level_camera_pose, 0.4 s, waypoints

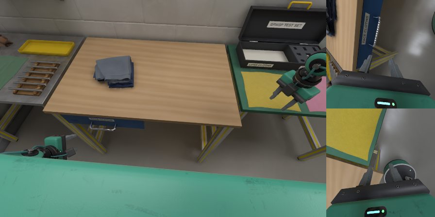R 467 506 358, -1 100 1, 42 1 -91, 50. L -387 637 233, 6 79 61, 1 61 -79, 50. Base. Head 5 57. Camera 1438, 0 84 54, 100 0 0
R617627339499600501542501409050 L403659308506579561501561421050 B500500500 E500500

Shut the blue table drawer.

done
